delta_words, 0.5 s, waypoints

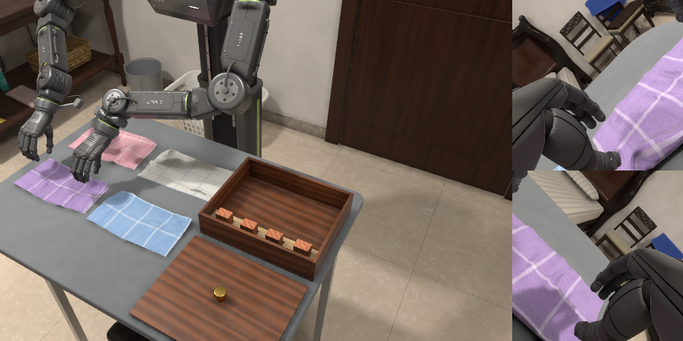R -589 787 964, -8 97 -22, -33 -23 -91, 36, tips 13 15 105, 18 64 105, 4 63 105, -10 64 102, -23 65 92. L -442 787 883, -14 97 -18, 60 23 77, 36, tips 12 -15 105, 18 -63 106, 3 -64 105, -10 -64 102, -23 -65 92. Base. Camera 848, 0 66 75, 100 0 0

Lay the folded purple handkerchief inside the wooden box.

R right 11 down 26 away 21 tipaway 11 tipright 4 open 1t500500500i500500500m500500500l500500500 L right 14 down 26 away 20 tipaway 9 tipright 7 open 1t500500500i500501500r500500500l500500500 B500500500
